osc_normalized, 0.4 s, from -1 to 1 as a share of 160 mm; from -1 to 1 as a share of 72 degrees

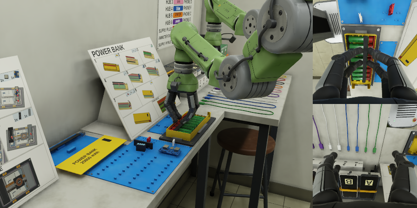R 327 -514 144, 0 0 -100, 0 100 0, 126, tips 18 -74 147, 18 74 147, -18 74 147, -18 -75 146. L 351 -126 55, 0 0 -100, 99 -11 0, 8, tips 18 12 146, 18 -12 147, -18 -12 147, -18 12 146. Base. Camera 127 829 420, 29 -90 -31, -95 -32 3

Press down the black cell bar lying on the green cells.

[0.000, 0.000, 0.000, 0.000, 0.000, 0.000, -1.00, 0.000, 0.000, 0.000, 0.000, 0.000, 0.000, 0.000, 0.000, 0.000, 0.000, 0.000, 0.000, 0.003, 0.005, -0.043, 0.000, 0.000, 0.000, 0.87, 0.000, 0.000, 0.000, 0.000, 0.000, 0.000, 0.000, 0.000, 0.000, 0.000, 0.000, 0.000, 0.000, 0.000, 0.000]
